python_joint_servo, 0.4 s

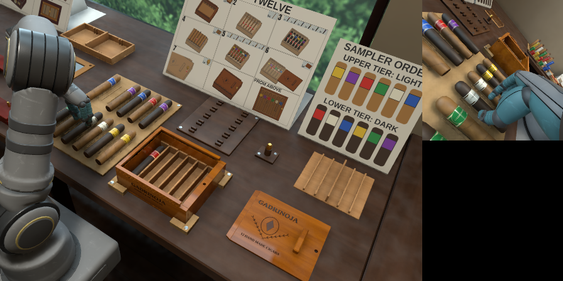R joints 9 24 63 108 -40 98 156, 338 156 34, 0 -2 -100, 0 -100 2, 14, tips 13 20 104, 12 58 105, 6 36 62. Torso joints 448. Base. Camera -89 -425 656, 63 33 -71, 53 -85 8
arm.servo_j([0.161, 0.420, 1.103, 1.883, -0.698, 1.703, 2.728])
arm.gripper.move(0.014)
arm.move_thumb(0.013, 0.020, 0.104)
arm.move_index(0.012, 0.058, 0.105)
arm.move_middle(0.006, 0.036, 0.062)
torso.move(0.448)
base.move(0.000, 0.000, 0.000)

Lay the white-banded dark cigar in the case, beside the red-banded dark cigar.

arm.servo_j([0.139, 0.447, 1.076, 1.917, -0.721, 1.655, 2.765])
arm.gripper.move(0.007)
arm.move_thumb(0.013, 0.024, 0.105)
arm.move_index(0.013, 0.052, 0.105)
arm.move_middle(0.006, 0.037, 0.061)
